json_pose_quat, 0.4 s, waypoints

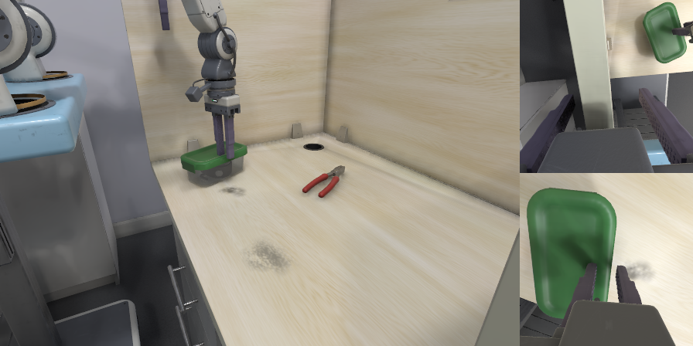R 644 -24 77, 0 0 -100, 38 -93 0, 24. L 574 204 363, 0 0 -100, 0 -100 0, 80. Camera 419 -707 340, 38 83 -41, 90 -43 -2
{"right": {"position": [0.644, -0.024, 0.077], "rotation": [0.001, -0.981, -0.193, 0.000], "gripper": 0.024}, "left": {"position": [0.574, 0.204, 0.363], "rotation": [0.000, -1.000, 0.000, 0.000], "gripper": 0.080}}

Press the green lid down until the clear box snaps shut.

{"right": {"position": [0.644, -0.024, 0.085], "rotation": [0.001, -0.981, -0.192, -0.001]}}
